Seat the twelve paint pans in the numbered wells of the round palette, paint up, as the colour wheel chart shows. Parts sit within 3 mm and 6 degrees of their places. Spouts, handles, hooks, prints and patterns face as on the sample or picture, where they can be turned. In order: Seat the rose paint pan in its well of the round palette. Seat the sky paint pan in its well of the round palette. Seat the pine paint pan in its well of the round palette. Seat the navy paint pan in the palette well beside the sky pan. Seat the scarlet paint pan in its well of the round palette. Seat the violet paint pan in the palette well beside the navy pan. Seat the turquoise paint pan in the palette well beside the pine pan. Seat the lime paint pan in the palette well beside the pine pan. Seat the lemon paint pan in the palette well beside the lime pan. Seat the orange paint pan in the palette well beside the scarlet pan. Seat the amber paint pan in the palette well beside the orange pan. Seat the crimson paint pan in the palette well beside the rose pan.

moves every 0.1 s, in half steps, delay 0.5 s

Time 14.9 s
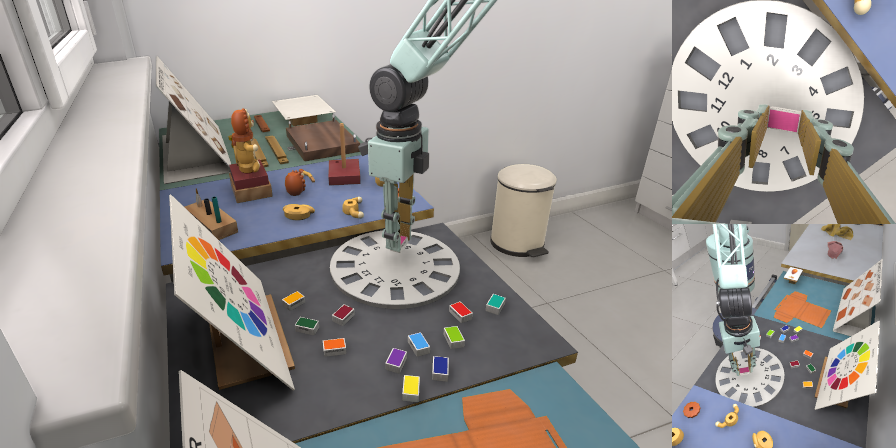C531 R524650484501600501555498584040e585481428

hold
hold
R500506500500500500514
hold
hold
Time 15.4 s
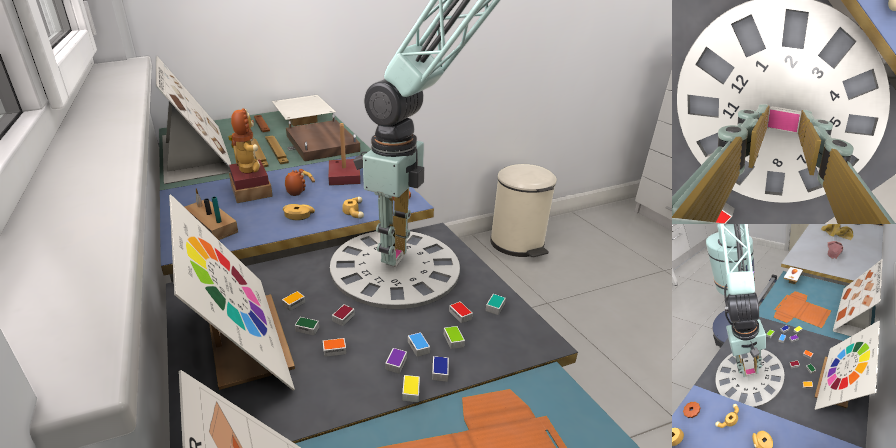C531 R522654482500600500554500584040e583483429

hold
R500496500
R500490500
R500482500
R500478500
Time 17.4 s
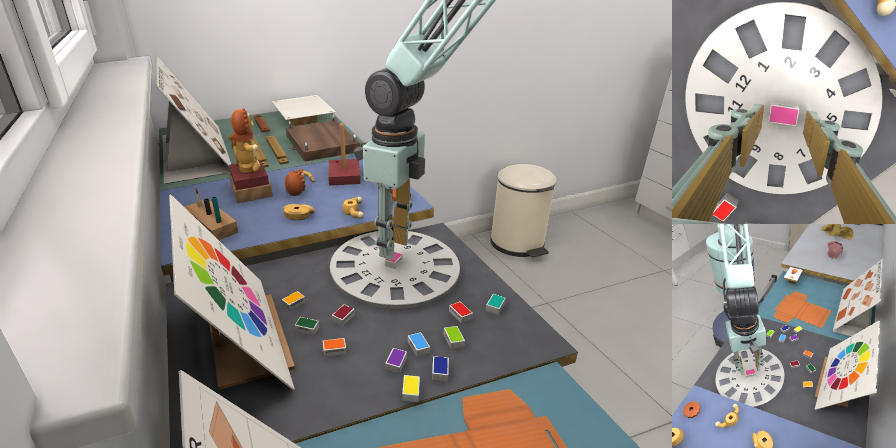C531 R522649482500600500556500583055e585480427

hold
R500500500
hold
R500502500
R500512500
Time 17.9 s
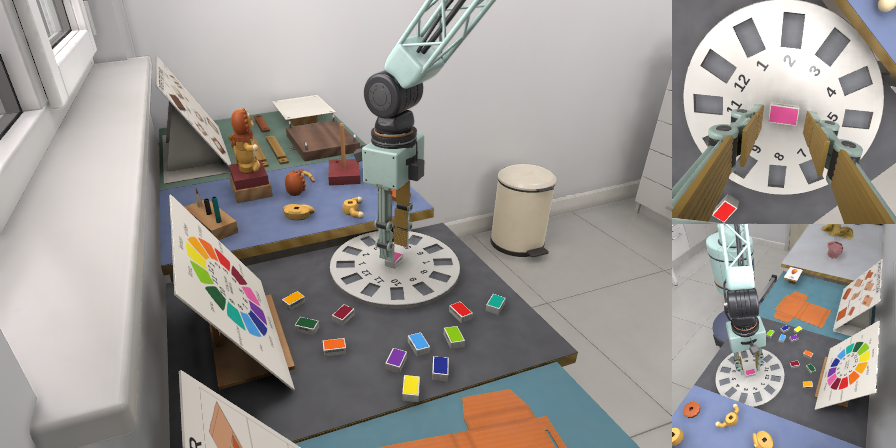C531 R523650482500600500556500583055e584481428

R500520500500502500500
R498522501
R500516500
R500510500
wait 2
R500500500500500500477
hold
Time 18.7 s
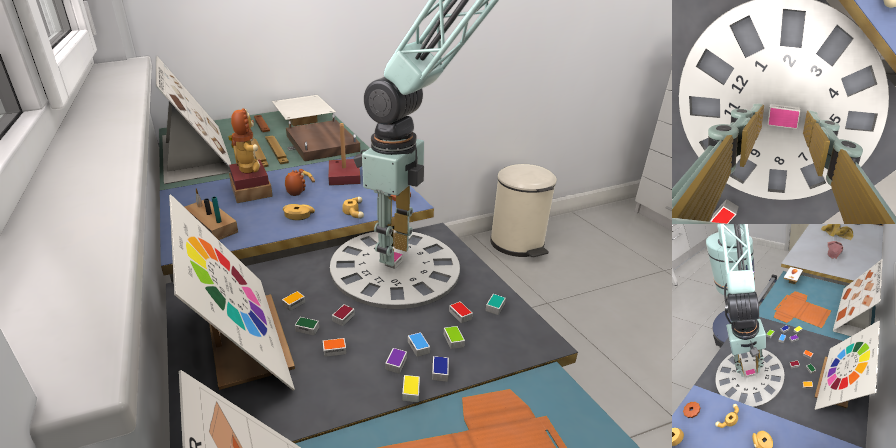C531 R522654482501600500557500582055e583483429

hold
hold
hold
hold
R500496500
R504482505
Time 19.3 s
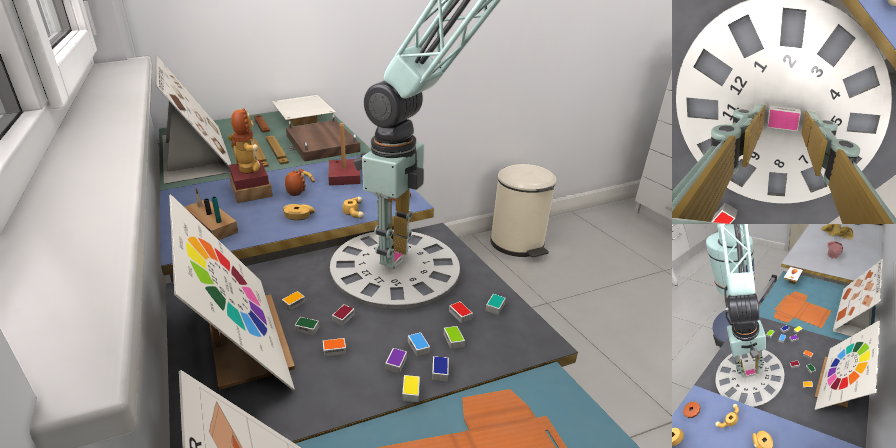C531 R522655482501600500557500582044e583484429

R510468514500498500500
R527464542
R544470572498496501500
R555486588498496501500
R554502584500496500500
R539514561
R526518538
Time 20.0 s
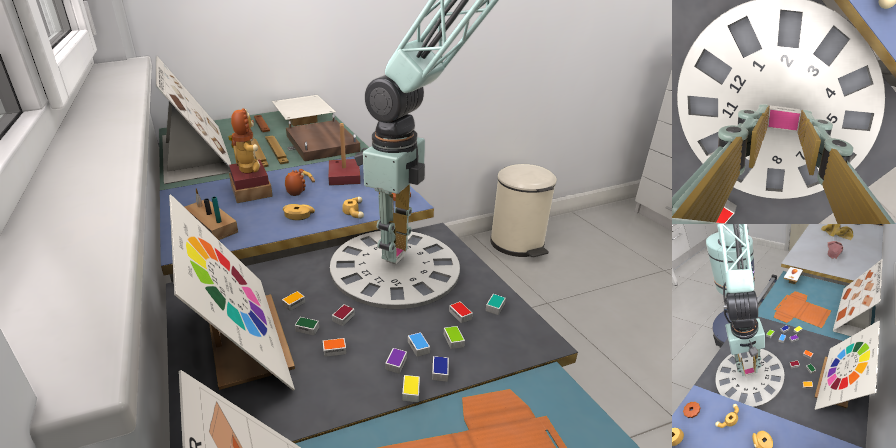C531 R523651483500600500556499583040e584482429

R511518517504498499500
R504516507
hold
hold
hold
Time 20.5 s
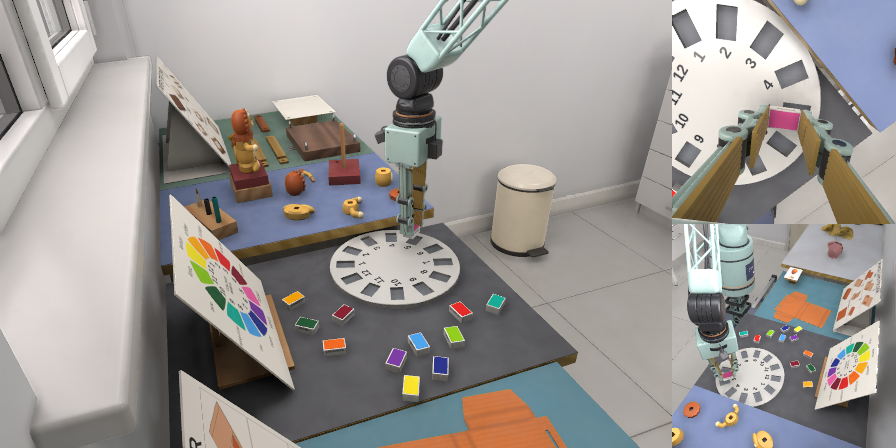C531 R536648503500600498554501584040e594483440

R500500500
R500502500
R500510500
R498518501
R498520501
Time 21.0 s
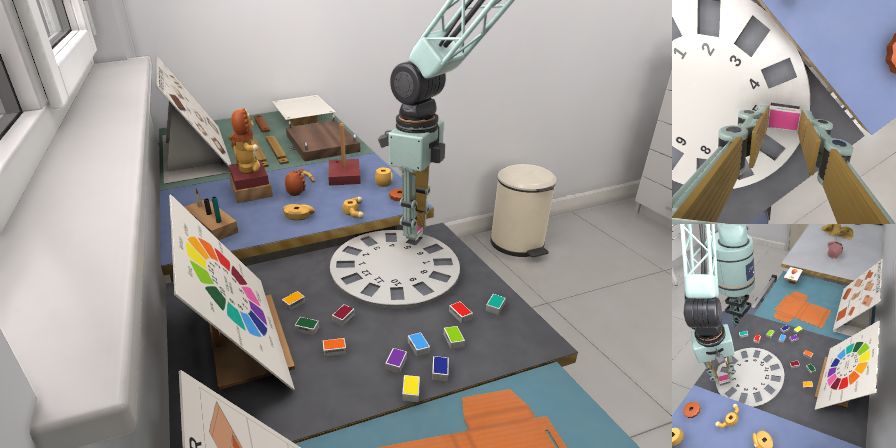C531 R537651505500600500553500585040e594485442

R500516500
R500514500501502502500
R500514500
hold
hold
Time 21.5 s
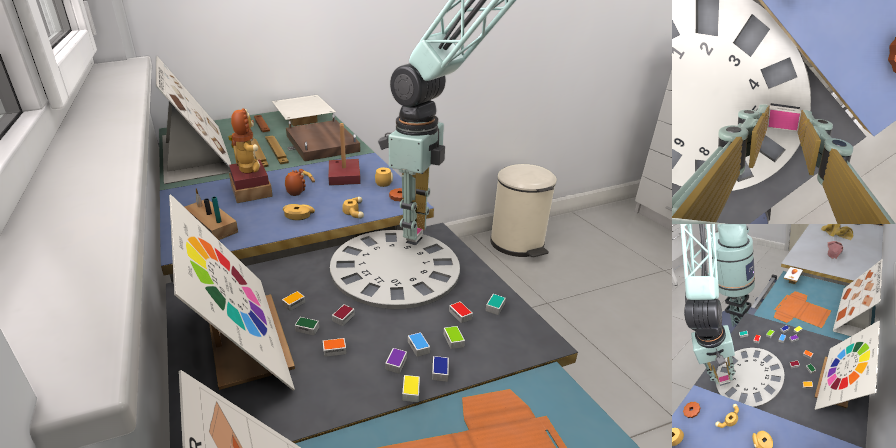C531 R537654505501600500553500585040e593487443

R500504500500500500510
R500502500500500500509
R500500500
R500494500
R500482500
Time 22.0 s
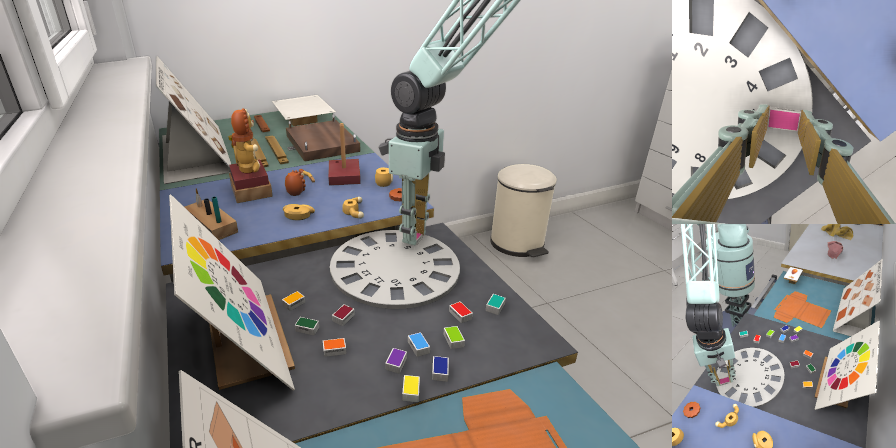C531 R537656505500600500554500584040e593488443

R501470496500498500500
R499466475500490500500
R494472450500482500500
R489484420499476498500
R487492400499474498500
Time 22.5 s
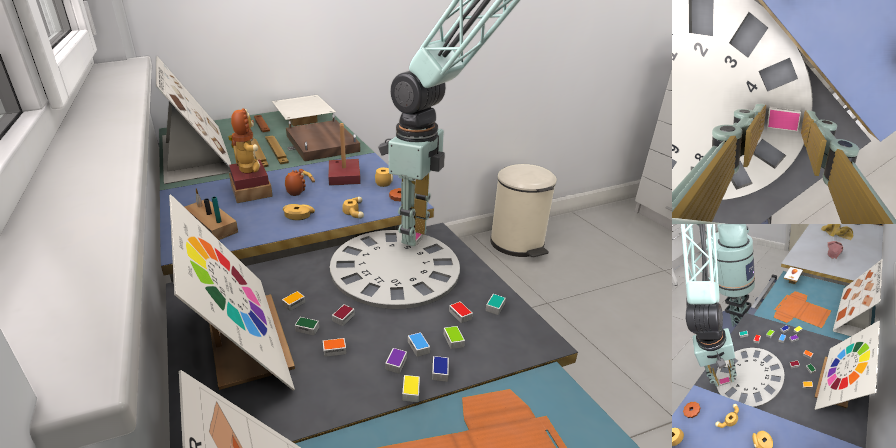C531 R537656505500600500554500584049e593488443

R487496393499472498500
R487498393498472499500
R487500393498472499500
R487500391498474499500
R487498391498474499500
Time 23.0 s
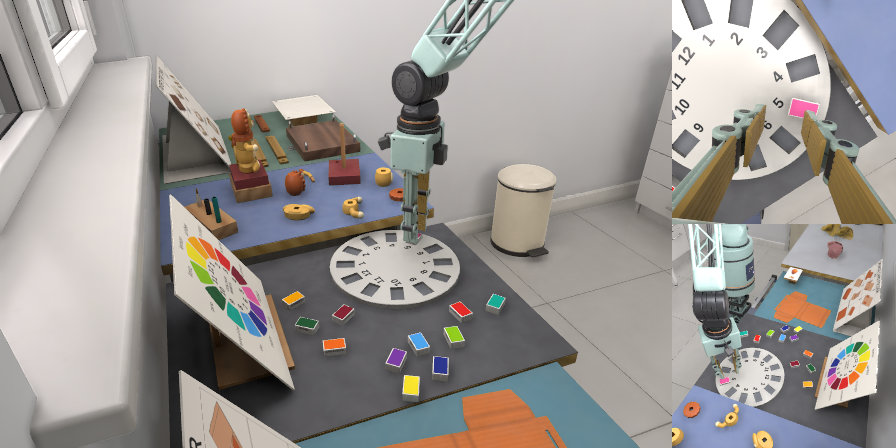C531 R536649492500600501541500591049e592477433

R487500393496472499500
R487500393496472499500
R487500393496472499500
R487500391496474499500
R488500395496474499500
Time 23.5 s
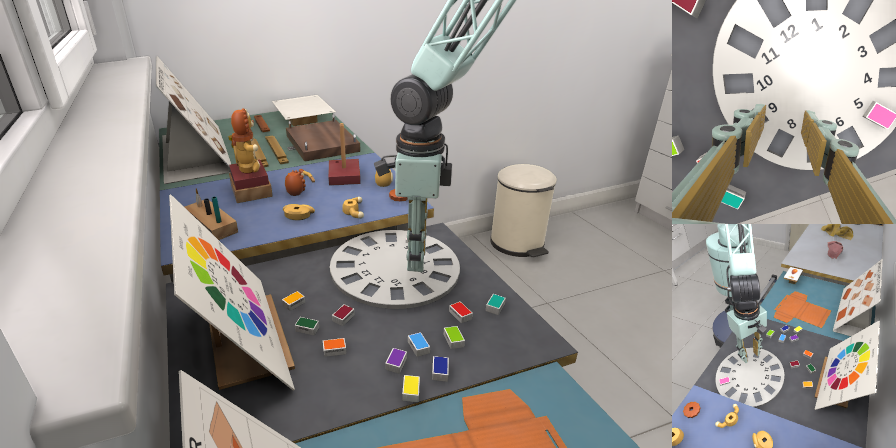C531 R533649466500600502519498598049e588470420

R487506408498472499500
R489514422498474499500
R492518446496480499500
R496520466496484501500
R499520484
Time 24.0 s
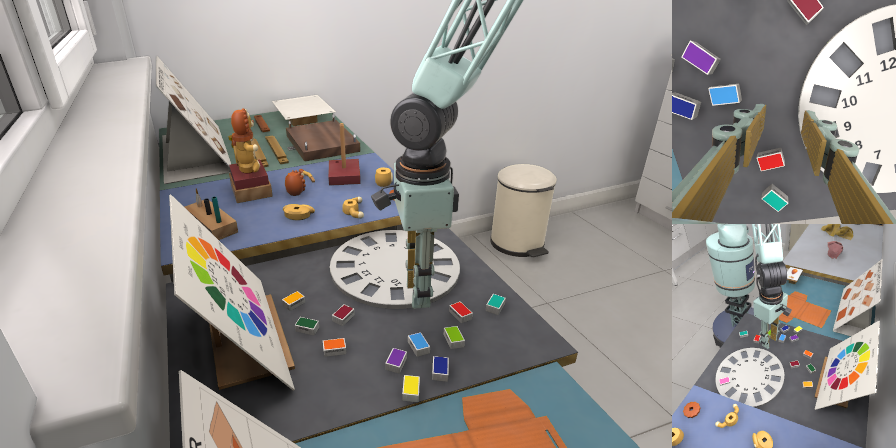C531 R530649437500600501493499600049e582464403

R500516494496496501500
R500508500
hold
hold
hold
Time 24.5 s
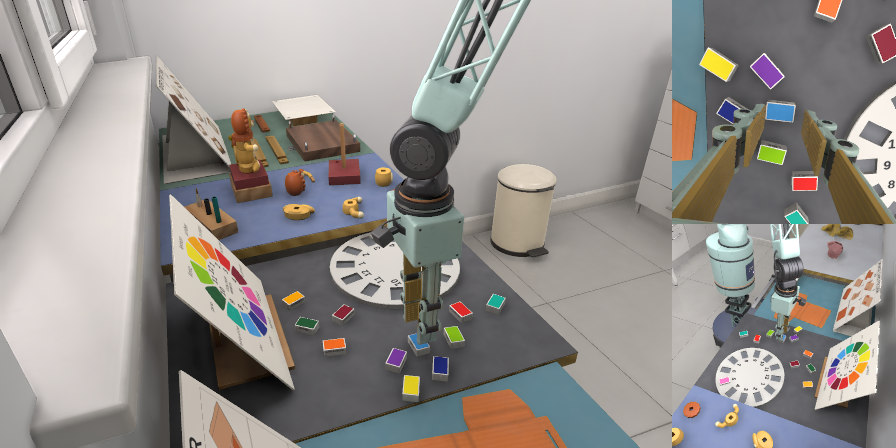C531 R527652419500600501472499596049e577464393

hold
hold
hold
R499500502
hold
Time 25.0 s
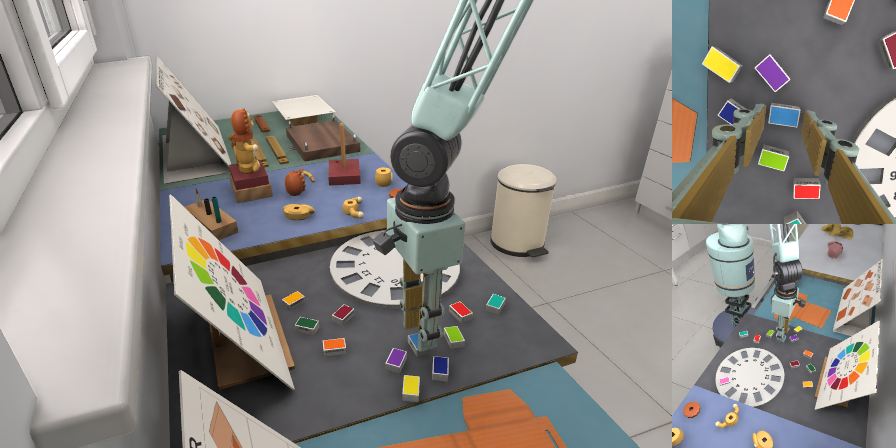C531 R527655418500600500470500595049e576465394

R500500500
hold
R500506500500502500500
R500516500
R500522500500502500500
R500520500
R500514500
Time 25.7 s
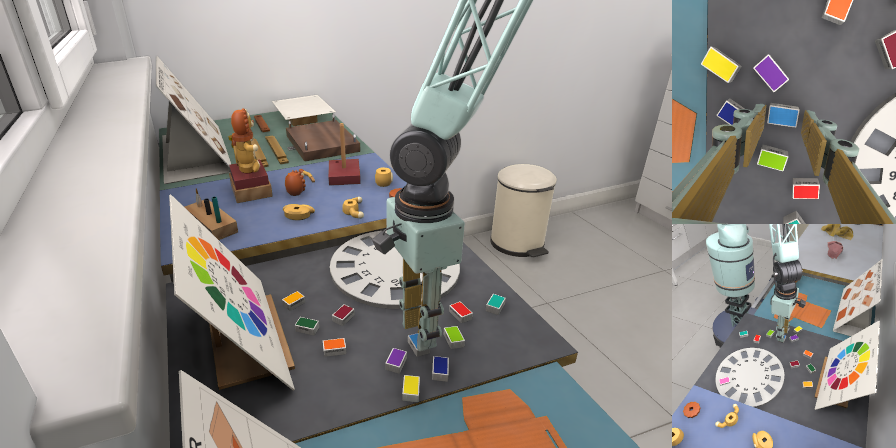C531 R527655418500600500470500596049e576465394

hold
hold
hold
R500500500500500500482
hold
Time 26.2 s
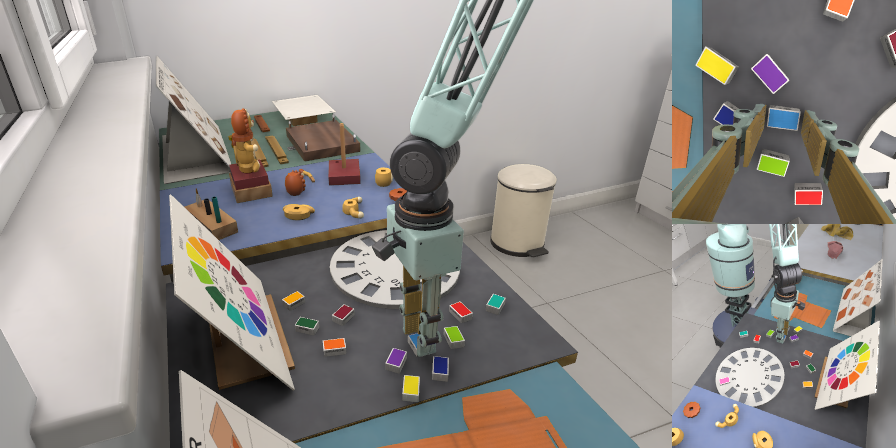C531 R527658418500600500472500596049e574468395

hold
hold
hold
hold
R500486500
R500462500
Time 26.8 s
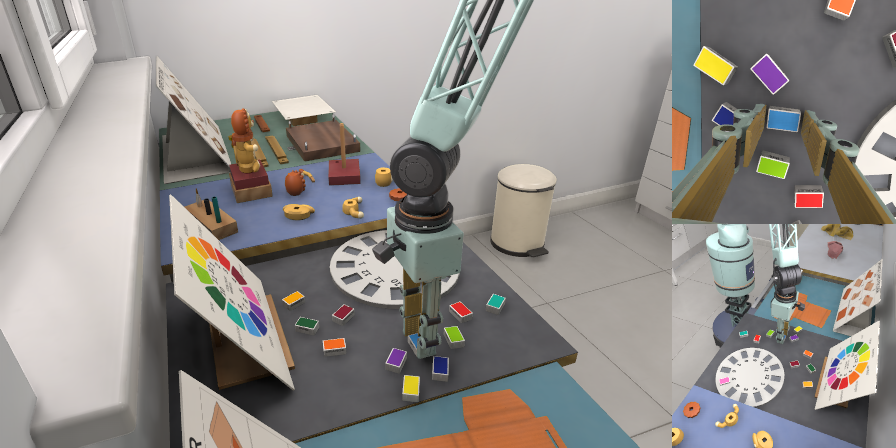C531 R527659418500600500472500596046e574468395

R505448511500494500500
R514452533499482498500
R524466562499472498500
R533480584499466498500
R535492598500466500500
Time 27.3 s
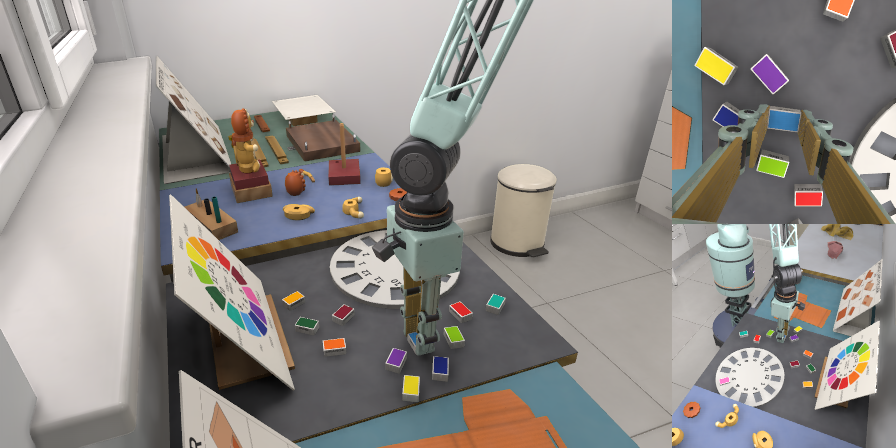C531 R527657418500600500472500596040e574468395

R538500601502466499500
R539500603502464499500
R540500601504464499500
R538504593504464499500
R532510580504464501500
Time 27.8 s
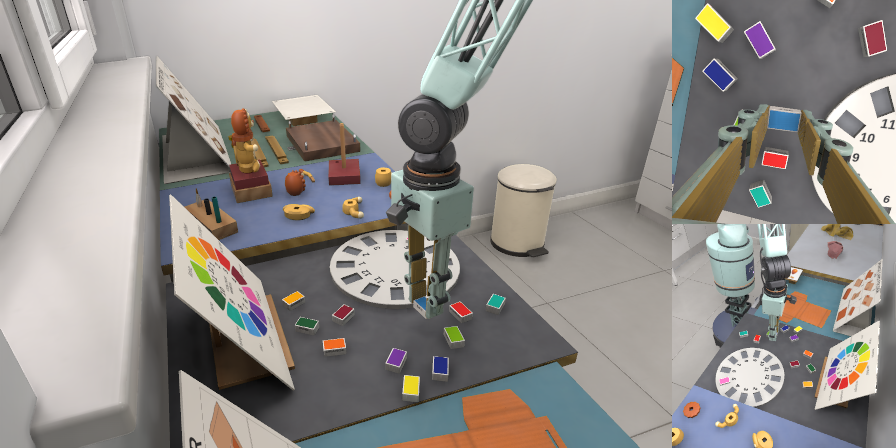C531 R533647432500600499451501587040e583461400

R524514562504470499500
R514518542504476499500
R507518523504484499500
R503516510
R501510502502498499500
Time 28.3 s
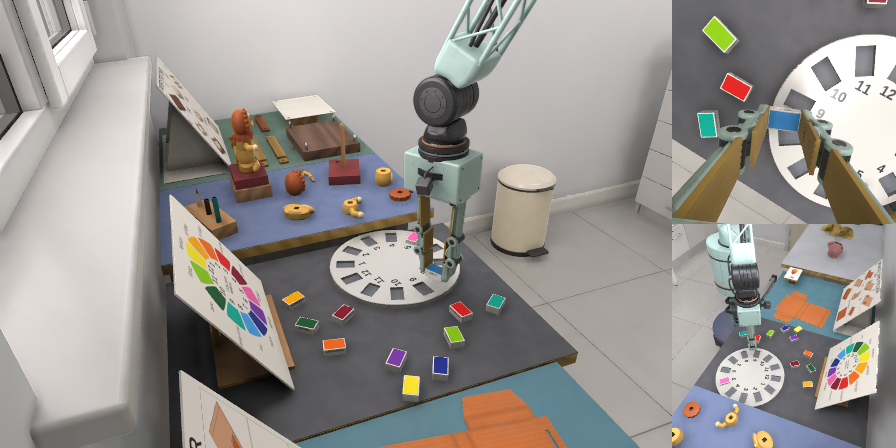C531 R544648461500600498423501564040e593465420

hold
hold
hold
R500510500
R500520500
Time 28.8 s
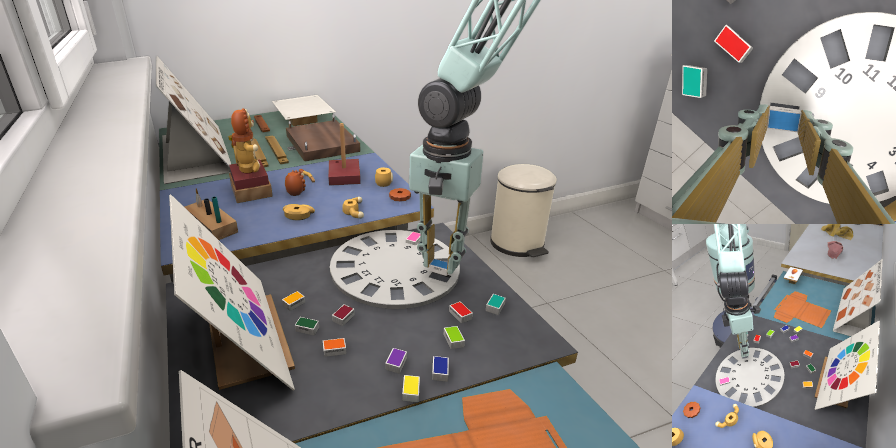C531 R546652467500600500416500554040e593468424

R500522500
R500516500
R500514500
R500514500
hold
hold
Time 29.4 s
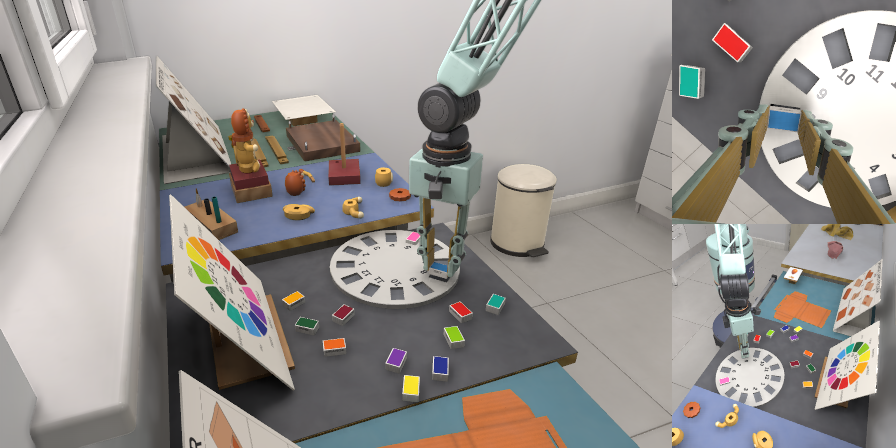C531 R546654467500600500415500553040e592470425

hold
R500502500501500502515
hold
R500500500
R499496498
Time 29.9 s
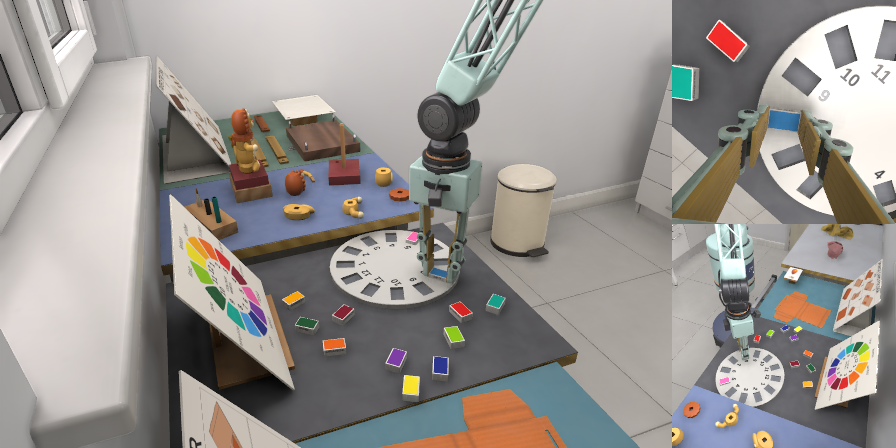C531 R546657467500600500415500553040e591472426

R497480497500498500500
R488466495
R466464485499496498500
R442470471499494498500
R418482462500492500500
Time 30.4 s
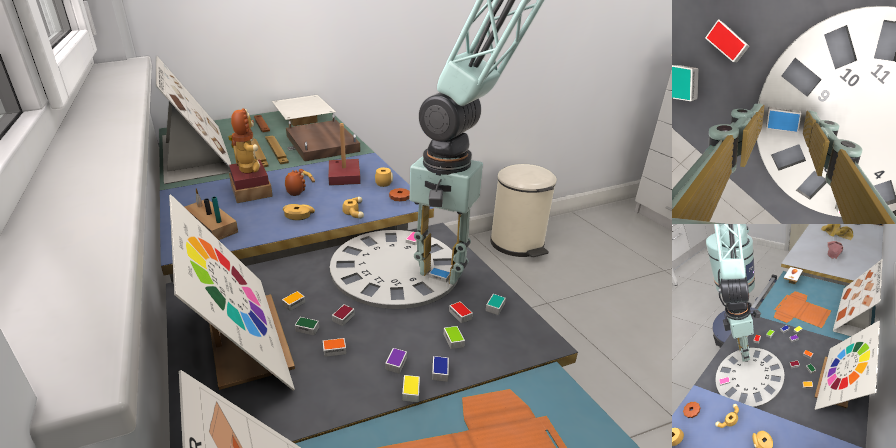C531 R546657467500600500416500554055e591472426

R408490458500492500500
R402498456500494500500
R402500456501494502500
R403502455501492502500
R402502456499492502500
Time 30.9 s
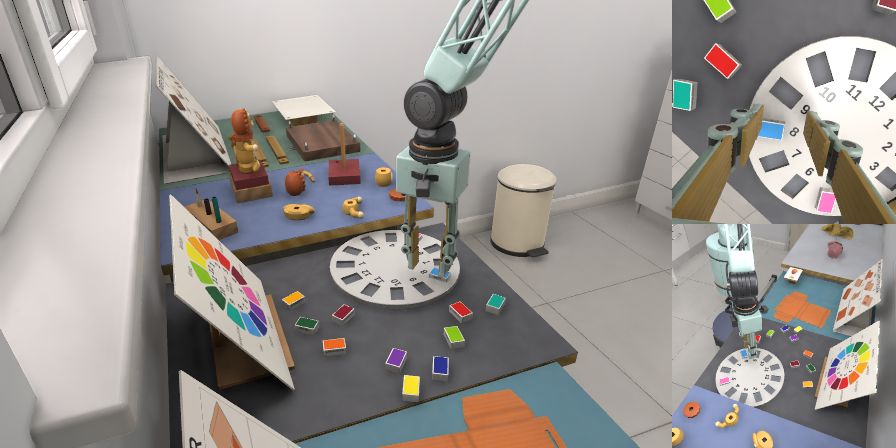C531 R534649461500600500413500550055e588469418

R402502456499494502500
R403500455499494504500
R403500454499492504500
R405502455499492504500
R413508461499494504500
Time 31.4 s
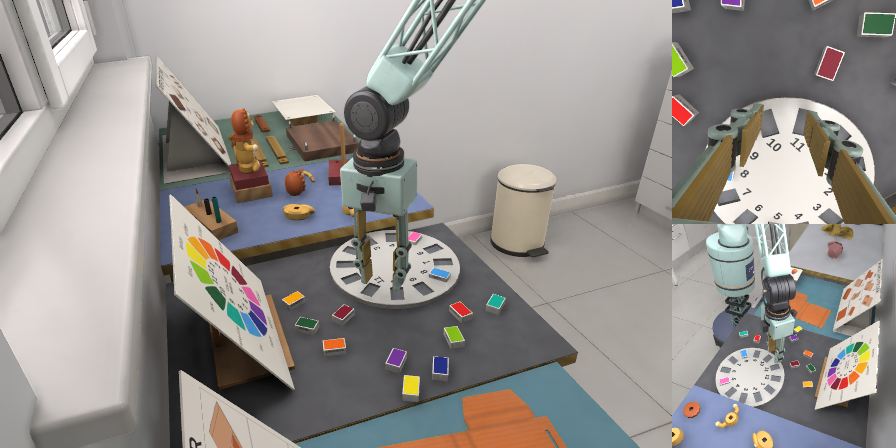C531 R508649449502600500410501544055e574476408

R428514469501494504500
R450520477499494504500
R471522486499496504500
R486518496
R495516497
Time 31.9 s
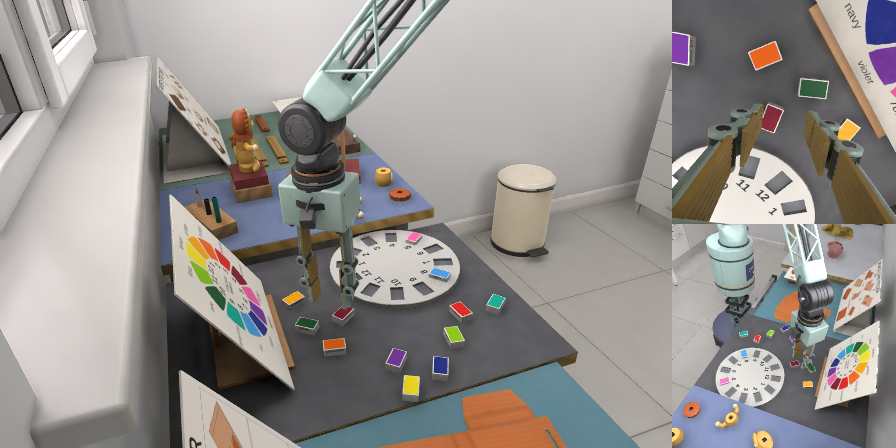C531 R485649438502600500408501538055e563484401

R500510500
hold
hold
R500510500
R500522500
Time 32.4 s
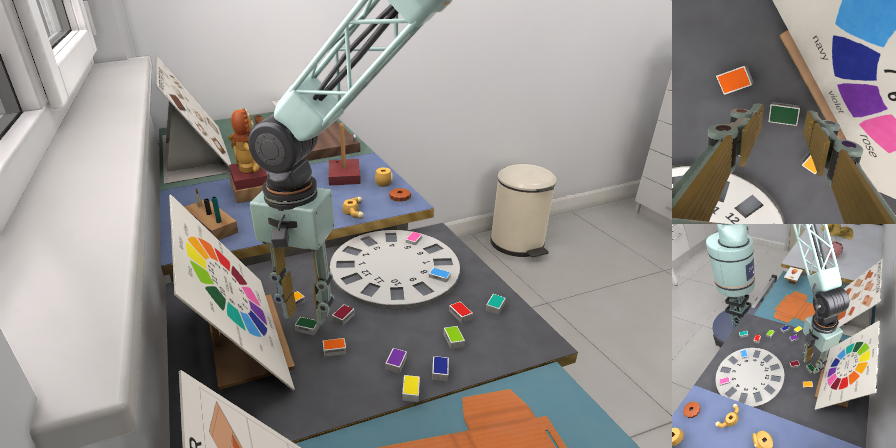C531 R475654433501600500406501535055e556492397

R500524500
R500516500
R500506500
hold
hold
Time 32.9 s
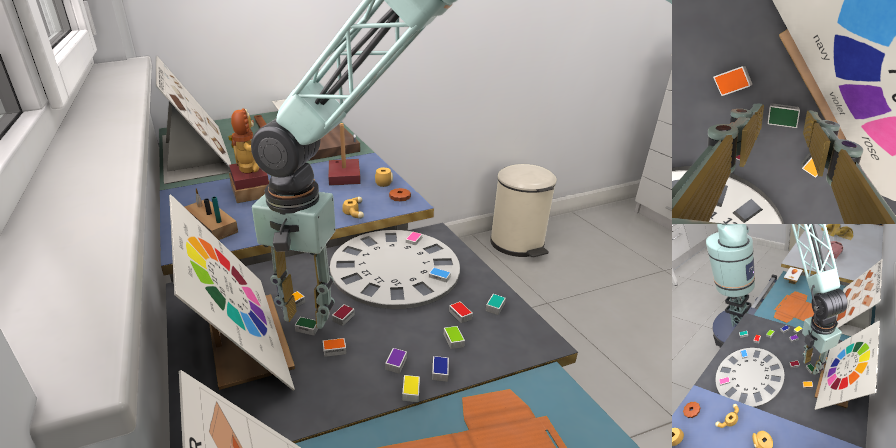C531 R475656433500600500406500535055e556493397

R500500500
R500500500500500500477
R500500500
hold
hold
hold
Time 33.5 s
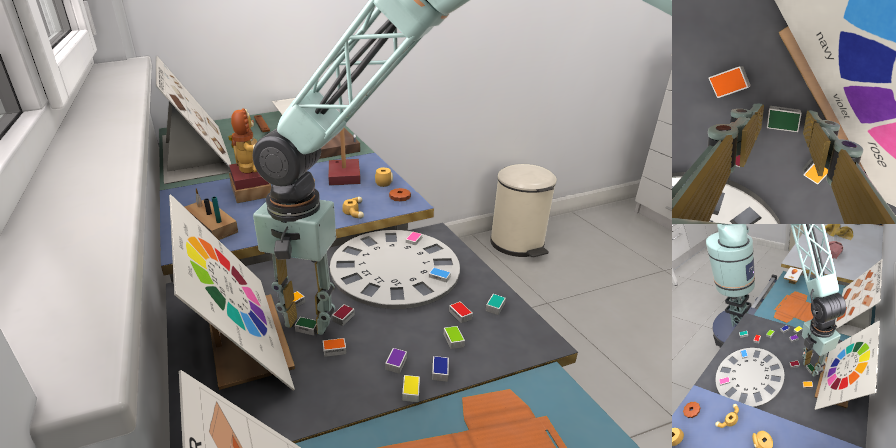C531 R475659433500600500406500535055e555495398

hold
R500496500
R502476501500504500500
R507452502500512500500
R519446509500522500500
R534458515499532498500
R545474520499536498500
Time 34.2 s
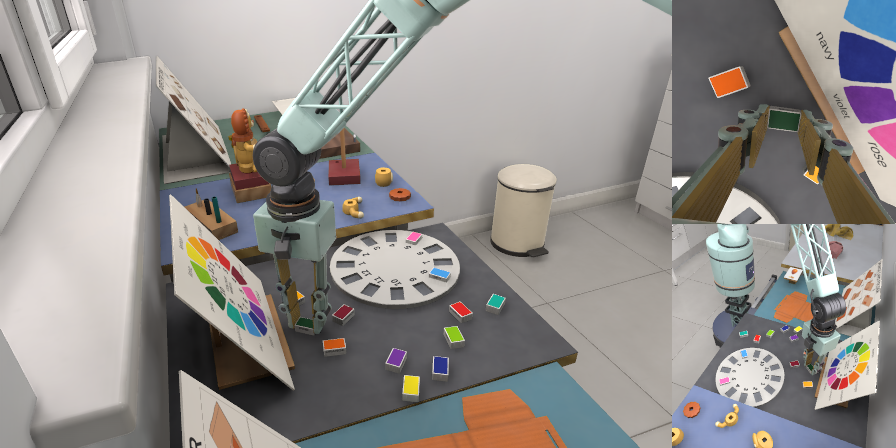C531 R475659433500600500406500535040e555495398

R553484524499538498500
R555494525499538498500
R557500523499536496500
R555500523499536498500
R555500523499538498500
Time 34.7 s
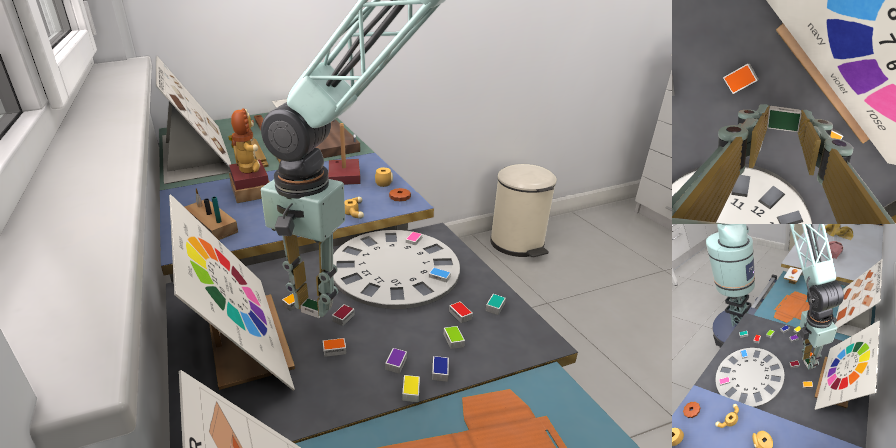C531 R481648436499600501417499555040e562485398

R557500523499538498500
R555500525499536498500
R555498525499536498500
R555500525499538498500
R557502523499538496500
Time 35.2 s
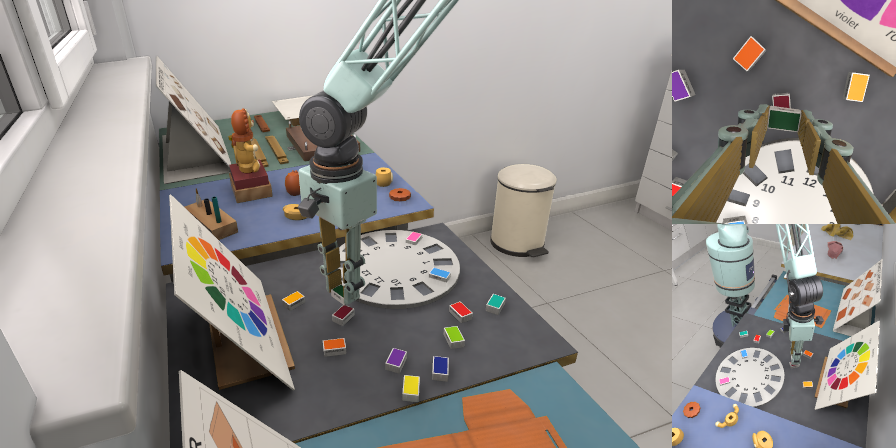C531 R495647442499600500438499579040e568479402

R555500523501536498500
R548504521501536498500
R541510517499536498500
R527516513499530498500
R519518507499520498500
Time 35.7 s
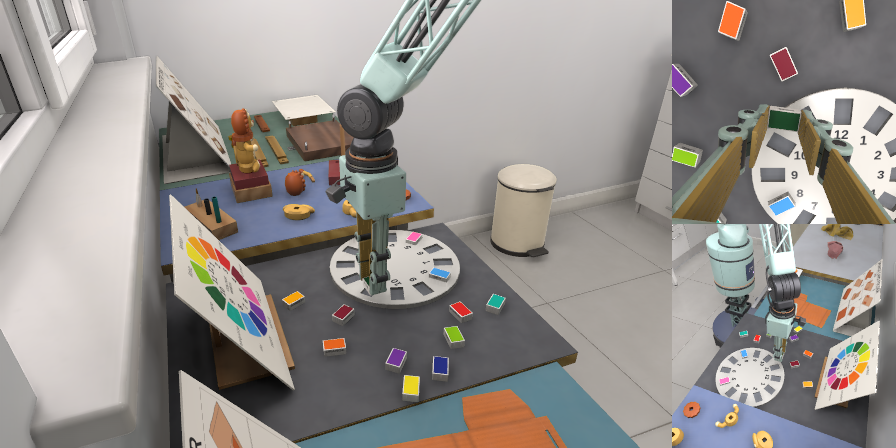C531 R510647449499600500470500595040e576474408

R509516502501512498500
R502514501
R500506500
R500502500
hold
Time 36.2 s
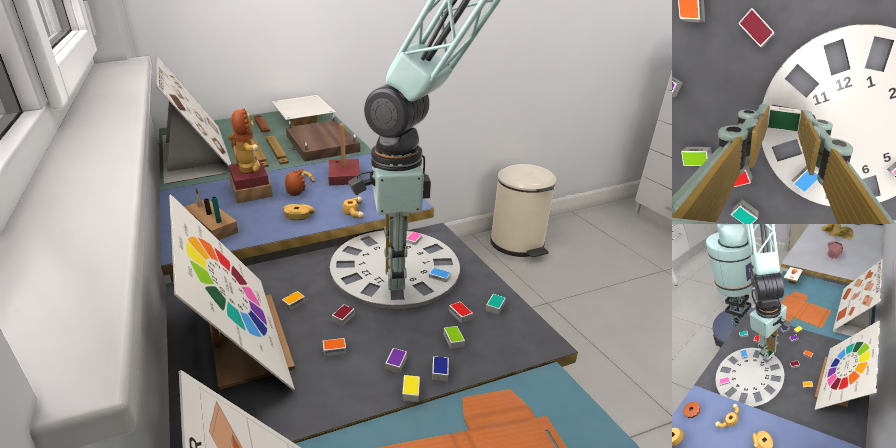C531 R521650454499600499502501600040e581472413

hold
R500510500
R500518500
R500522500
R500516500
R500514500
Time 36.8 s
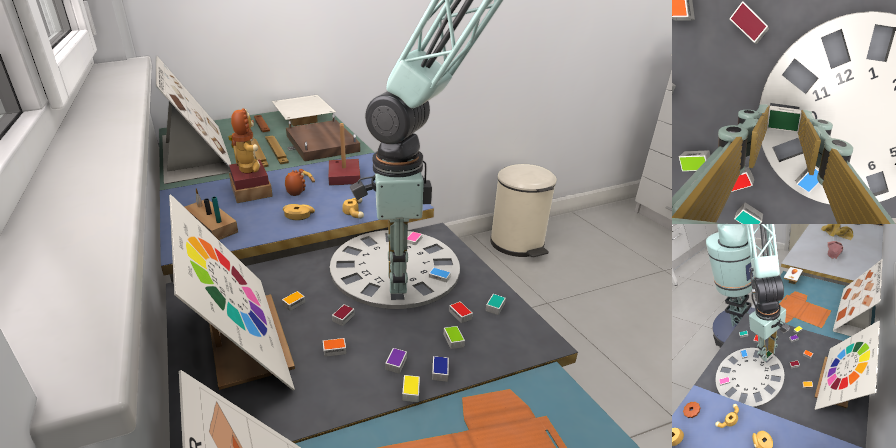C531 R521652454500600500504500600040e580473413

R500514500
hold
hold
R500502500500500500515
hold
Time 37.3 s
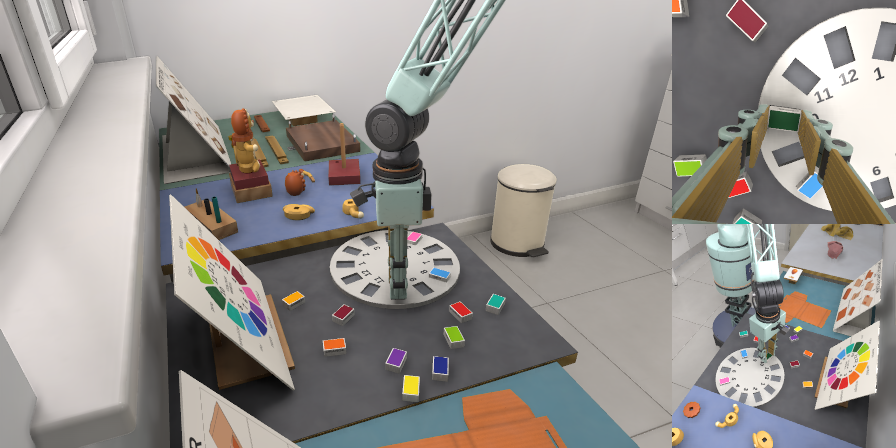C531 R521656454500600500504500600040e578476415

R500500500
R500496500
R501480496
R502466487500502500500
R508462464500506500500
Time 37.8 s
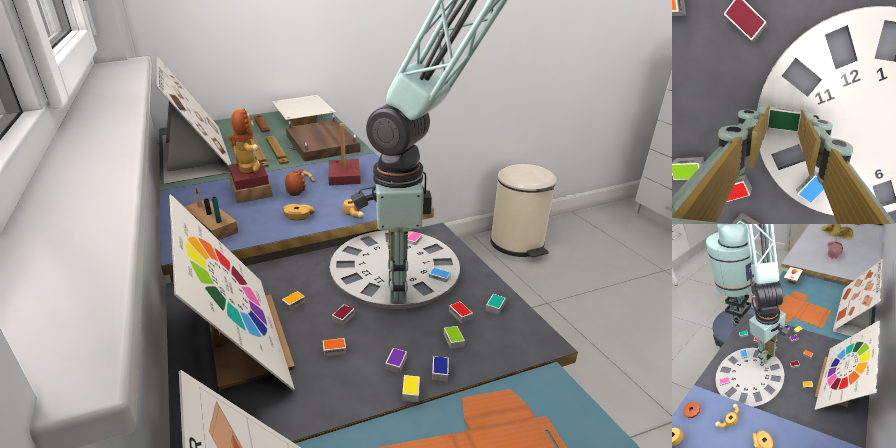C531 R521657454500600500504500600040e578477415

R515470439500506500500
R521480417500506500500
R524490405499508498500
R525496401499508498500
R525500401498508499500
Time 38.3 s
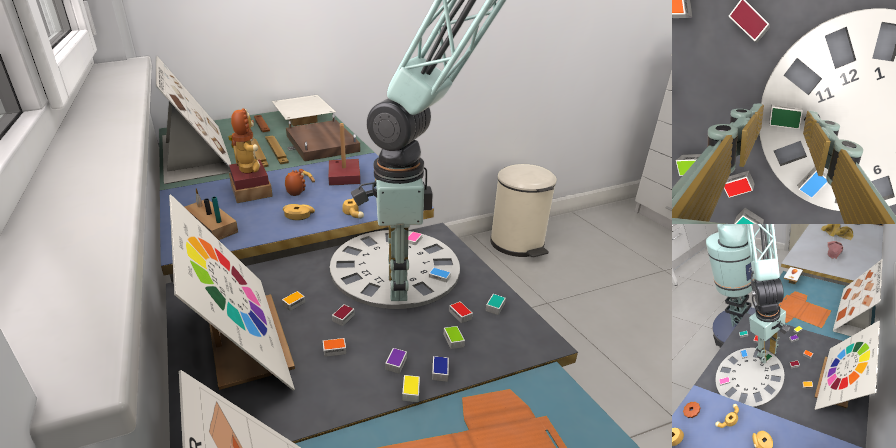C531 R522653452500600500505500600055e580472412

R525500401498508499500
R523502401497508497500
R522506412497506497500
R518512428495506497500
R513520450496506499500
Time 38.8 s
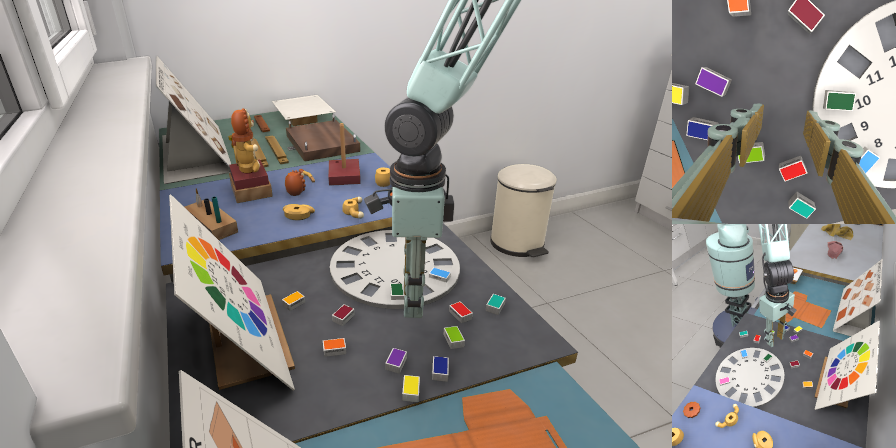C531 R528649429499600502512498599055e581462397

R507522469
R506520484498502499500
R500516494498502499500
hold
hold
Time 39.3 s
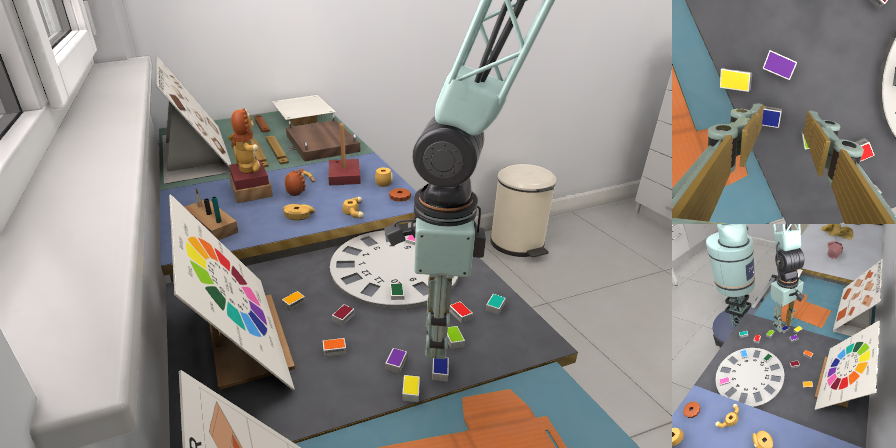C531 R534651406500600501519499598055e578459385

hold
hold
R500512500
R502522499
R500524500
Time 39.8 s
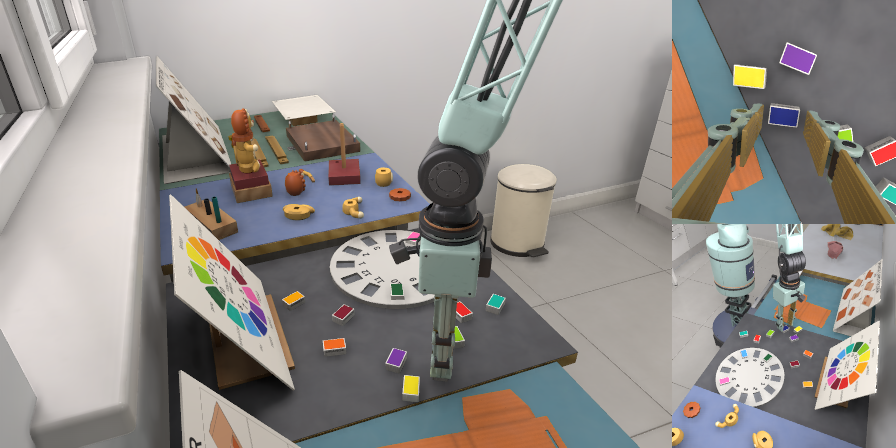C531 R534655403500600501520499598055e576461385

R500516500
R500508500
hold
hold
hold
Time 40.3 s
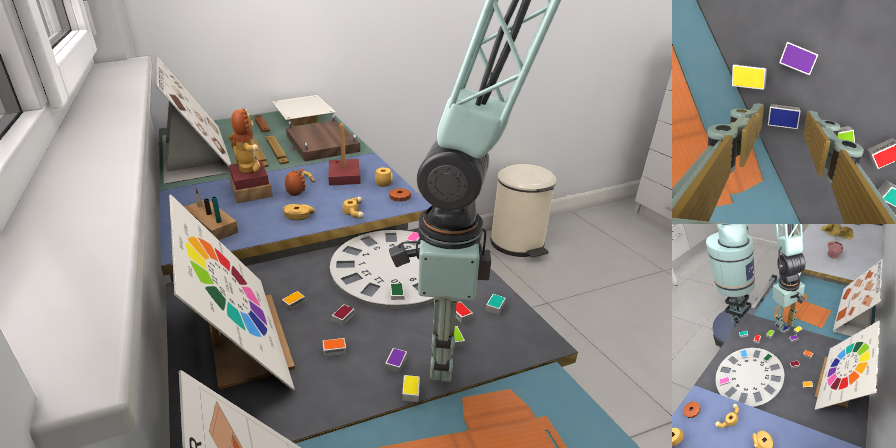C531 R534657403500600500520500598055e575463386

R500500500500500500476
hold
hold
hold
hold
hold
